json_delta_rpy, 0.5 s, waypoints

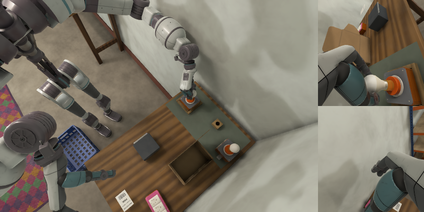R 662 -308 539, 76 19 -62, 7 -97 -21, 119, tips 21 -14 152, 30 130 154, 6 130 155. L 730 325 147, 52 6 -85, -10 99 1, 27, tips 21 -25 153, 22 -89 155, 9 -56 78. Base. Camera 779 -163 1083, -18 31 -93, 87 50 0

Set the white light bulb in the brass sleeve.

{"right": {"position": {"x": -0.3, "y": 0.1, "z": -0.1}, "rotation": {"roll": 0.0, "pitch": 0.0, "yaw": -0.1}, "thumb": {"thumb_x": -0.1, "thumb_y": 0.1, "thumb_z": 0.0}}, "left": {"position": {"x": -0.4, "y": -0.5, "z": 0.4}, "rotation": {"roll": 0.6, "pitch": 3.0, "yaw": 7.3}, "grip": 0.25, "thumb": {"thumb_x": 0.1, "thumb_y": 2.1, "thumb_z": 0.2}, "index": {"index_x": -0.1, "index_y": -2.1, "index_z": 0.2}, "middle": {"middle_x": 0.0, "middle_y": -0.1, "middle_z": 0.0}}, "base": {"forward": -0.2, "left": -0.2, "turn_left": 0.0}}
